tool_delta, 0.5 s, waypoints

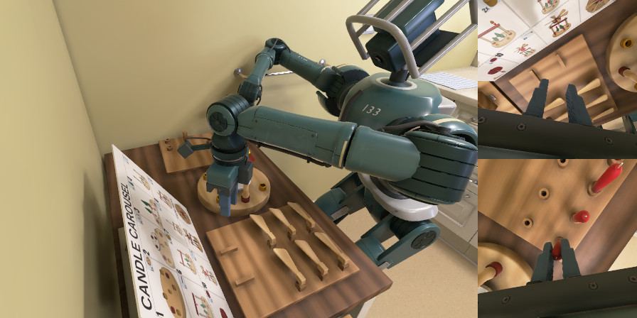R -7 515 896, -23 97 10, 40 0 91, 13. L -13 406 432, 0 100 0, 34 0 94, 28. Base. Camera 1388, 1 55 83, 100 -2 0

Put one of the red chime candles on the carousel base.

R492478449501499500496 L500500500500500500500 B500500500
